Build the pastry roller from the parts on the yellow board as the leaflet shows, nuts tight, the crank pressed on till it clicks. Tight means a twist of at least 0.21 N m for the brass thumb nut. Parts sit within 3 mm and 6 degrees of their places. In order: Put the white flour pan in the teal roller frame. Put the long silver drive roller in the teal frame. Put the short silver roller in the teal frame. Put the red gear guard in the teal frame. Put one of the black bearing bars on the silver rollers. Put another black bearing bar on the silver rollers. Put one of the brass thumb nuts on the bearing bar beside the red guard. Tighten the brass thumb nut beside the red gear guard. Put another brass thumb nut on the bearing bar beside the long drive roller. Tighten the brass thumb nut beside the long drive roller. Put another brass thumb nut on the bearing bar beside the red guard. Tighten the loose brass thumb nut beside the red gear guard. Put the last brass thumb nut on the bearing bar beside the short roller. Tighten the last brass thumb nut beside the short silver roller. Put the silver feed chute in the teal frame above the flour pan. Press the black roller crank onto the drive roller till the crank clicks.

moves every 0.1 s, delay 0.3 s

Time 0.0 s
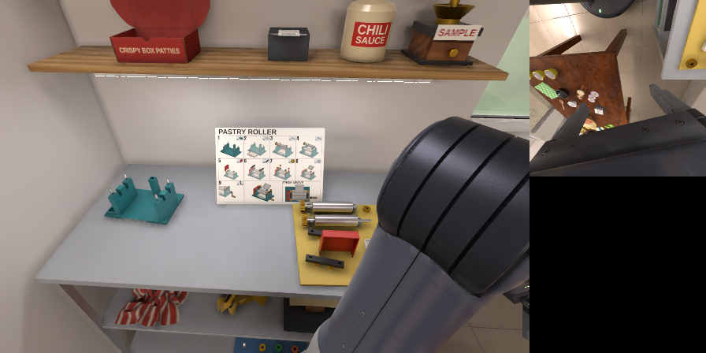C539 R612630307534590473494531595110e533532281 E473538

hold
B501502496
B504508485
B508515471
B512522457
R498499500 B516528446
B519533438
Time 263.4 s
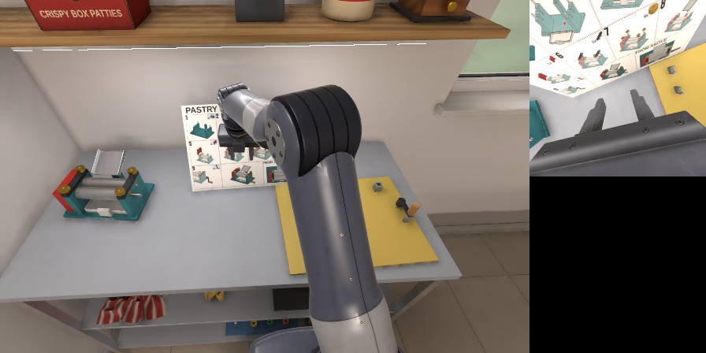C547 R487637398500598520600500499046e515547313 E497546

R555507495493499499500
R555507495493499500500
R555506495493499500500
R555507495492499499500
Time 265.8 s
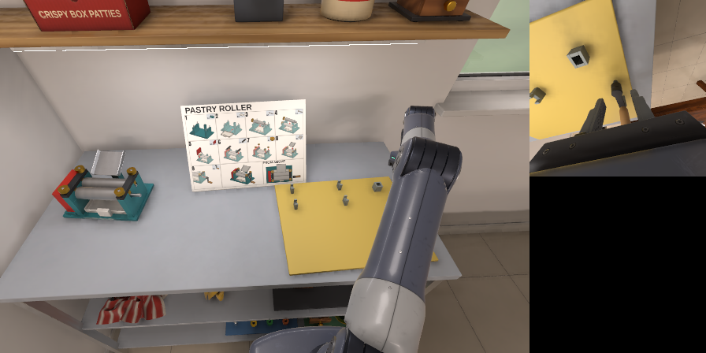C547 R612661385503593462600501509046e573585335 E497546

hold
R498499499
hold
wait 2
R500506496
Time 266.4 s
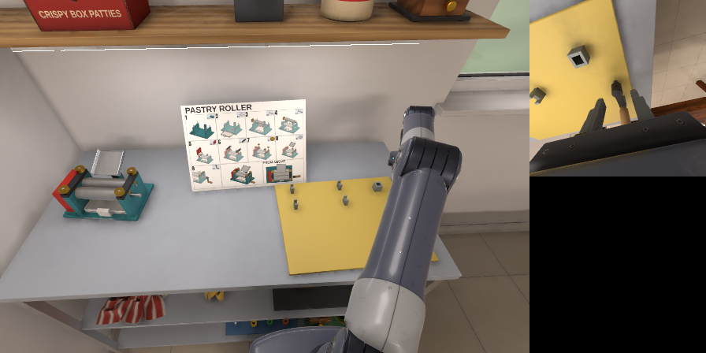C547 R612661386503593462600500509046e573584335 E497546

R500513493
R500519491
R500521490
R501518491
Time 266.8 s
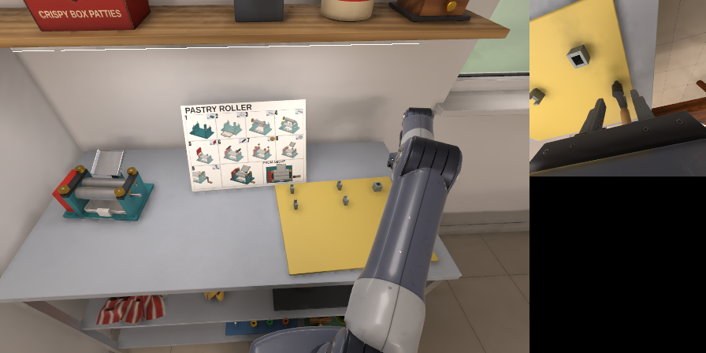C547 R612664384503593462600500509046e573584335 E497546

R501513493
R500507496
hold
hold
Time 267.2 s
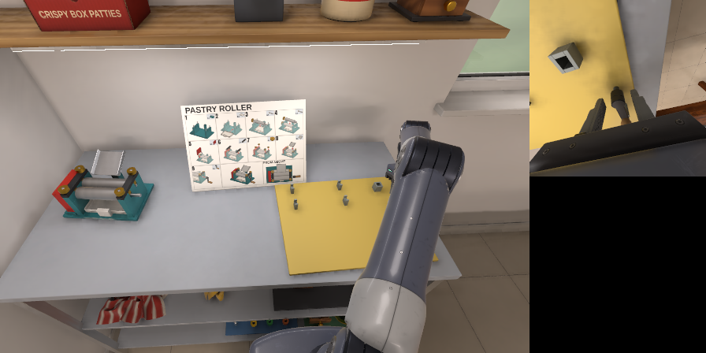C547 R612672381503593462600501510046e574584334 E497546

R499499499500500500460
R500499499500500500460
R500499499500500500460
R500499498500500500463
hold
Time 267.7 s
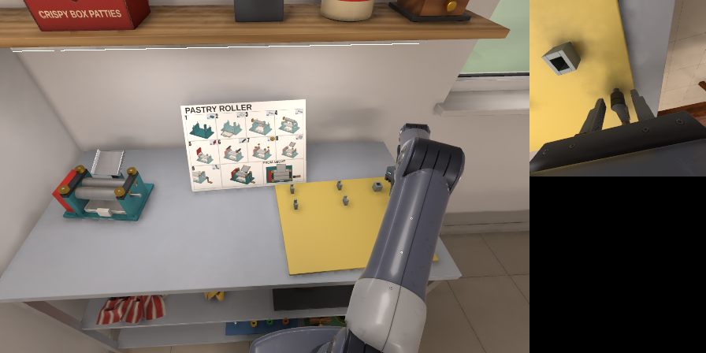C547 R612673381503593462600501510042e574585334 E497546

hold
hold
hold
R500490499
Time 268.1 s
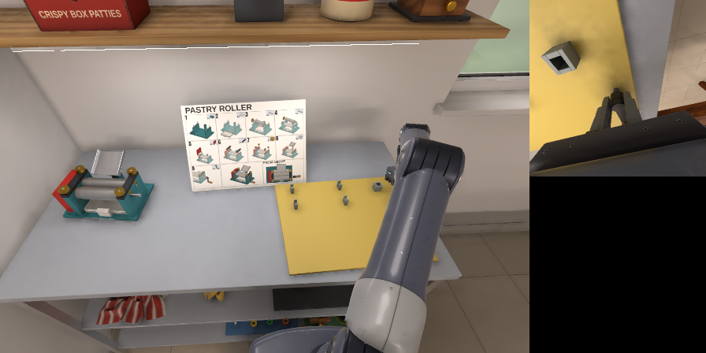C547 R612673381503592462600501510023e574584334 E497546

R499480499501500500500
R493474500503498500500
R484473500506495501500
R468476501509492501500
R454480501510490502500
R447486501511490503500
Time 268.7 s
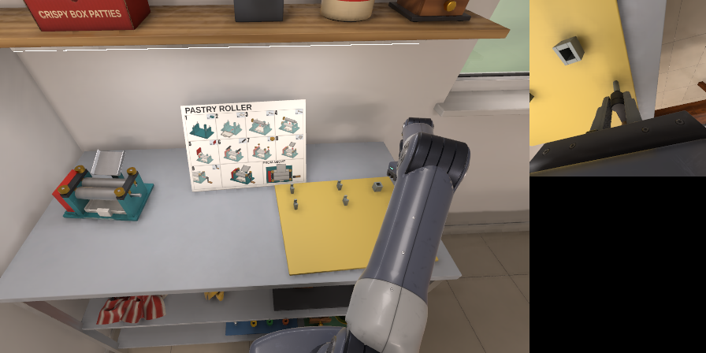C547 R610665381504594465599500512023e571575331 E497546

R445489501511490503500
R444491500511490504500
R444493501511489505500
R444495501511489505500
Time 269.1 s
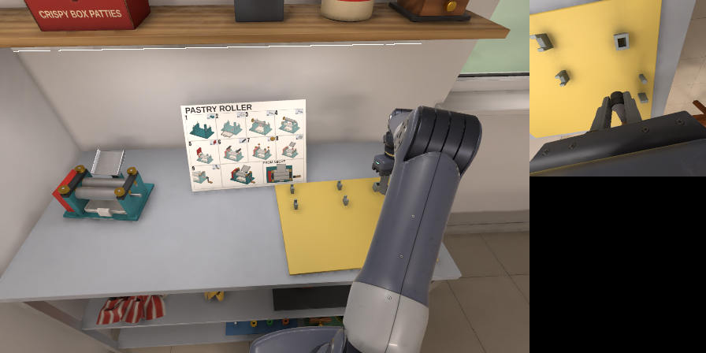C547 R590658382505598481597500526023e558557323 E497546

R444496500511490505500
R444496500511489506500
R444496501511489507500
R444497501511489507500
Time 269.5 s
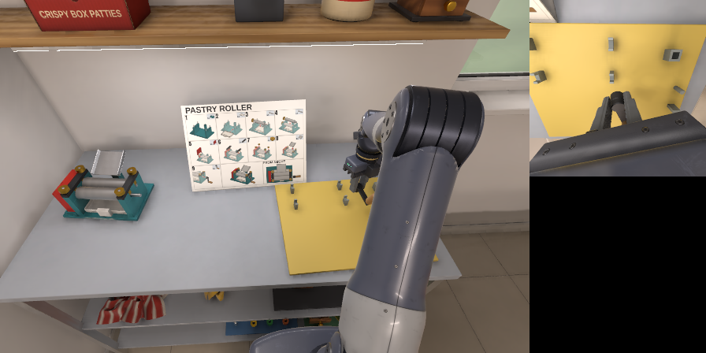C547 R565655383501600498591500542023e547547315 E497546

R444498500510489507500
R442498500510489508500
R442498500510489509500
R443498500509488509500
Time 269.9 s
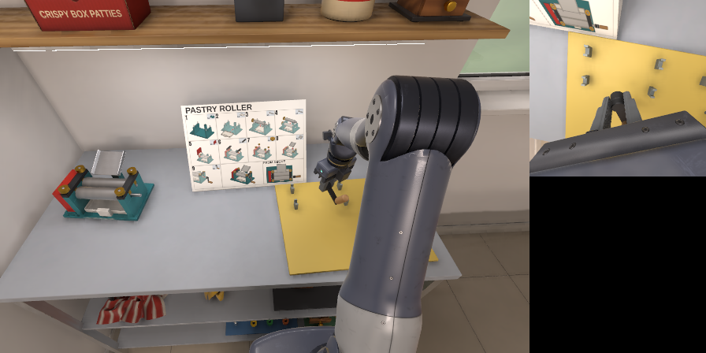C547 R541654383490599514583500556023e539542309 E497546

R442498500509488509500
R441499500509488510500
R442499500509488511500
R443499500508489511500
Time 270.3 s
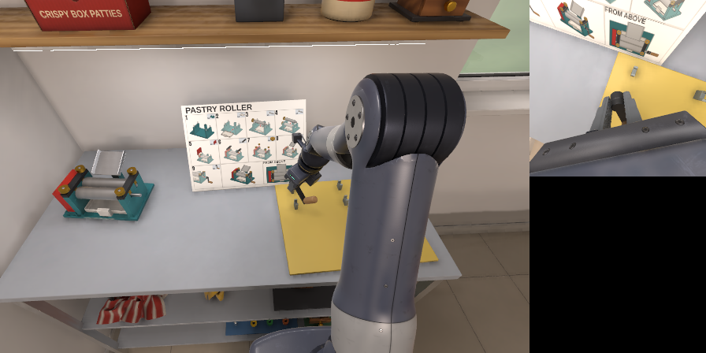C547 R515654383475594525572500570023e531541307 E497546

R442500499508489511500
R442500498507488511500
R442499498507488511500
R442500499506489512500
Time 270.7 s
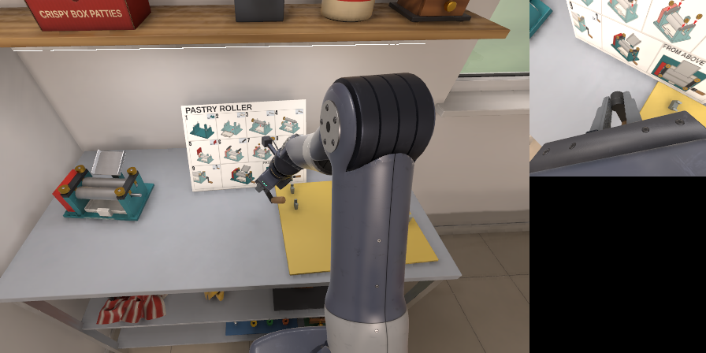C547 R489654384457585531559500581023e524542309 E497546

R441500499506489512500
R442500498505488512500
R442500498505488512500
R443501498504489513500
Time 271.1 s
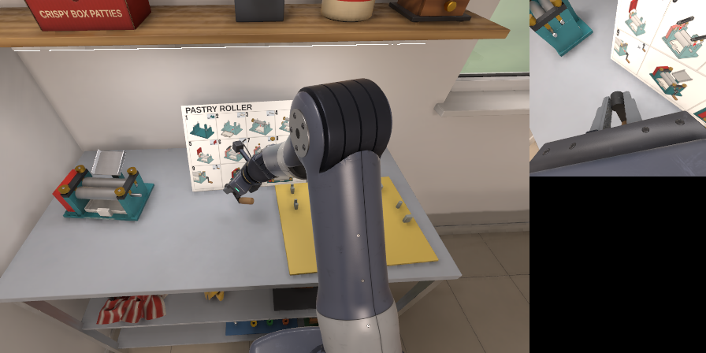C547 R464654383439574530544500590023e516548314 E497546

R442502497504489513500
R442502497503489512500
R444503497503490512500
R446505497502490512500
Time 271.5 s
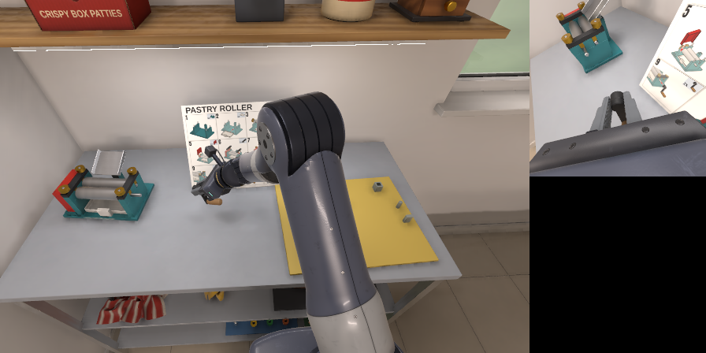C547 R438655382423560522528501596023e505557320 E497546

R450506497502490512500
R462506498501492510500
R477506498501494508500
R490503499
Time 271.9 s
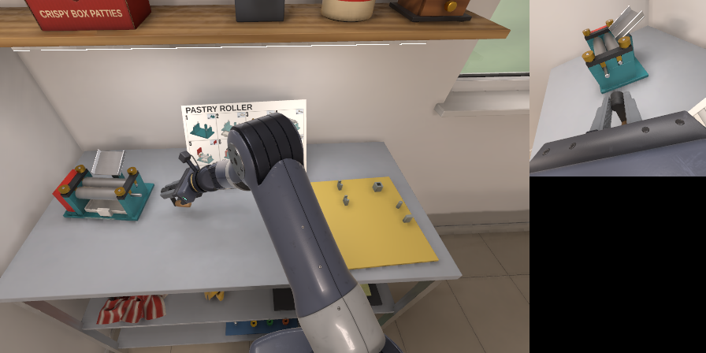C547 R414657381412546512514501599023e494570325 E497546

hold
hold
hold
hold
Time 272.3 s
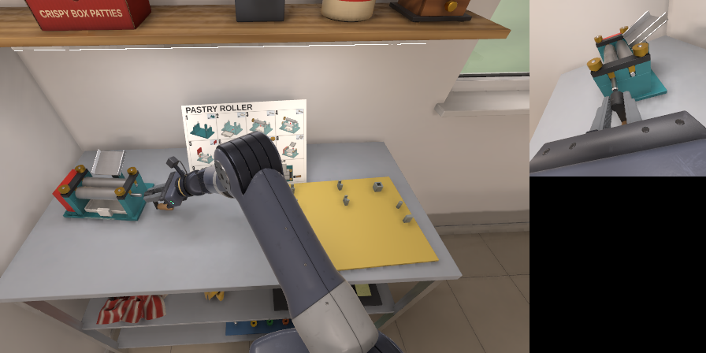C547 R405660380408538506507500600023e491576327 E497546

hold
R502499499
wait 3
R497499499500499500500
R492499498
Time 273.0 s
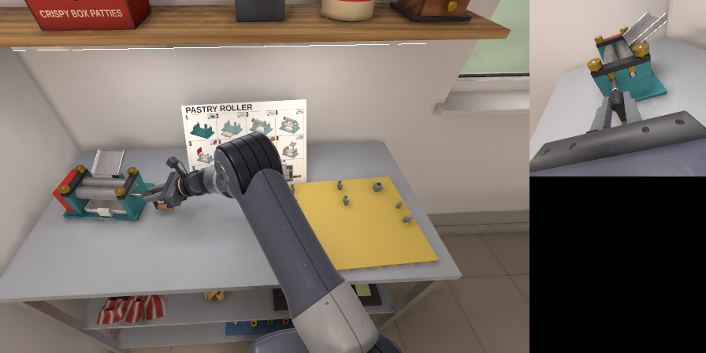C547 R405660381408538506507500600023e491576328 E497546

R491499498501499500500
R493498499
R494498500
R492498500
R493499500
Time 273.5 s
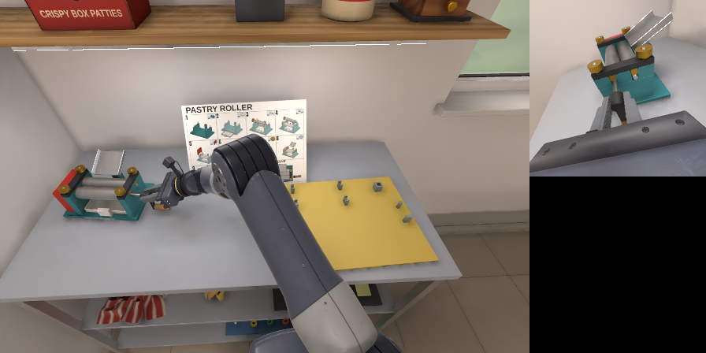C547 R402660380408538505505500600023e490578327 E497546

R494499499
R495499499
R496499499
R497499499
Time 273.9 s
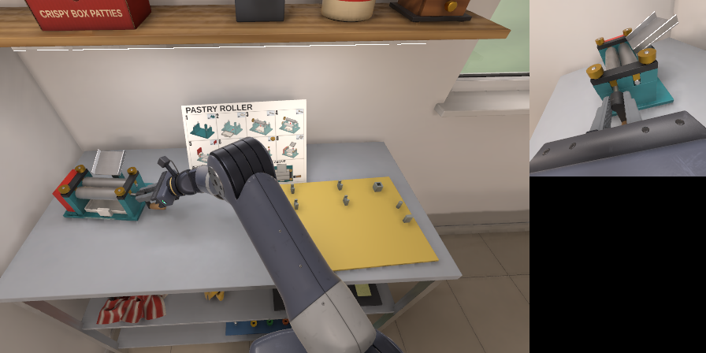C547 R399660381408538505505500600023e488579327 E497546

hold
hold
R500499500
R503499500
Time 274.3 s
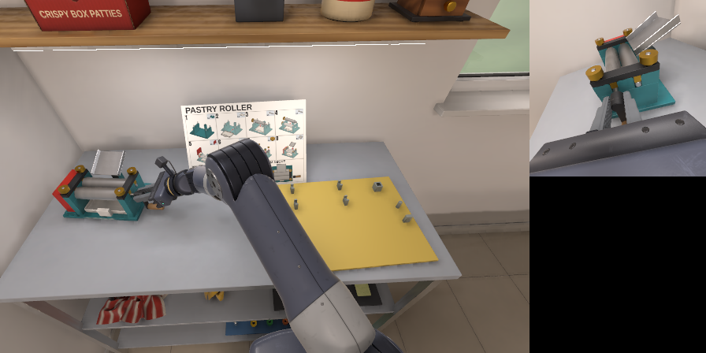C547 R397660381408538505505500600023e487580327 E497546

R505499499
R506499499
R505499499
R504499499
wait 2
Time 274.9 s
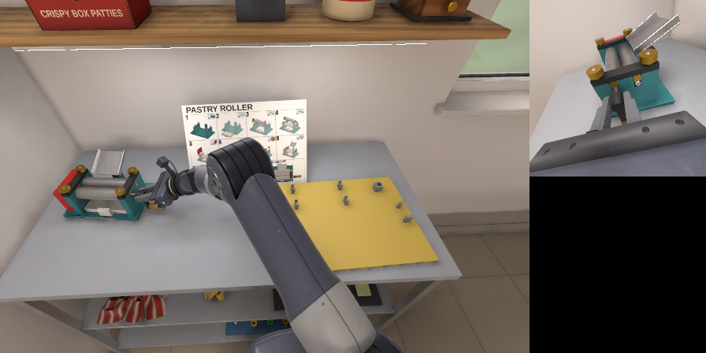C547 R399660381408538505505499600023e488579327 E497546

R504499499500500500517
hold
hold
hold
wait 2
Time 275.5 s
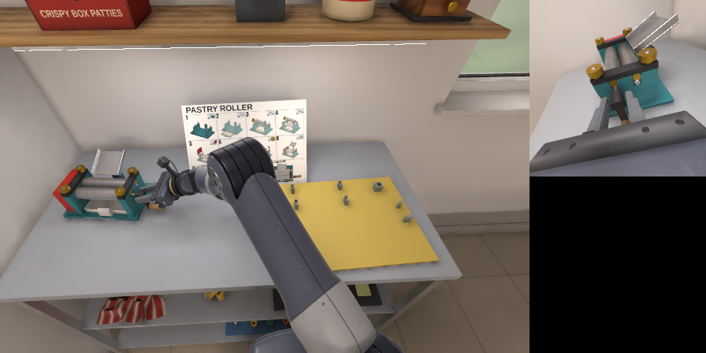C547 R399660381408538505505500600039e488579327 E497546

R506497499
R514493498
R524487498500500497500
R532481498499500492500
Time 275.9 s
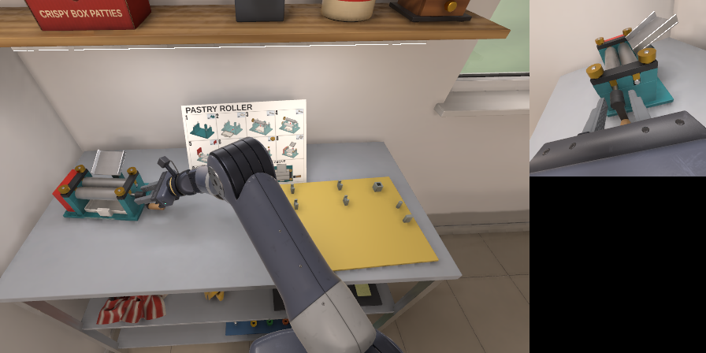C547 R400660380408538505505500600040e489578327 E497546

R534475498499500486500
R530470498499500482500
R524465498499500481500
R519462498499500481500
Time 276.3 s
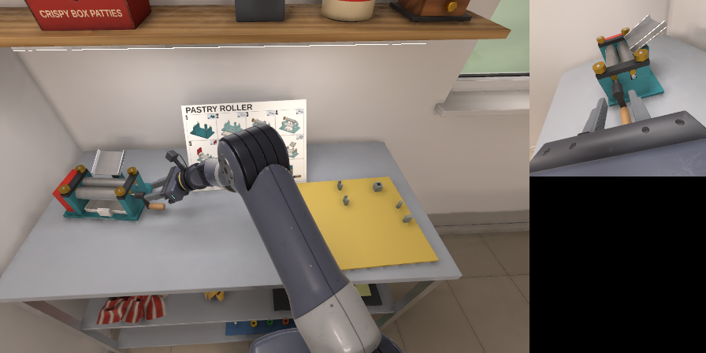C547 R412652380413548505505500600040e496567323 E497546

R515465498499500484500
R511472499500500488500
R507482500500500492500
R503491500
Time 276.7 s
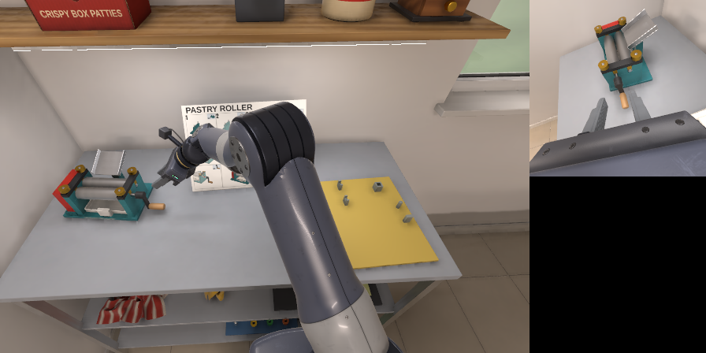C547 R420639379427568504505500600040e500556316 E497546

hold
R501499499
hold
hold
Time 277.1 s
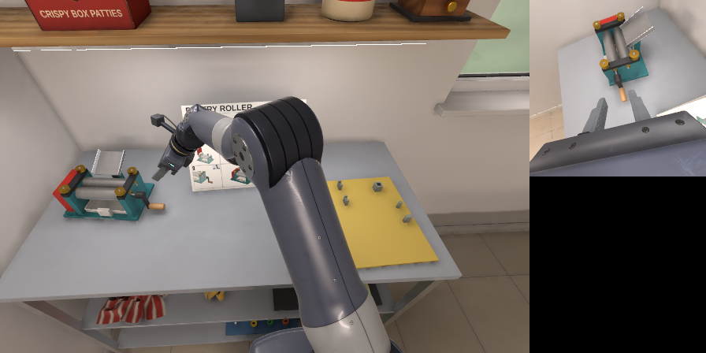C547 R422633379434575504505500600040e502552312 E497546

hold
hold
hold
hold
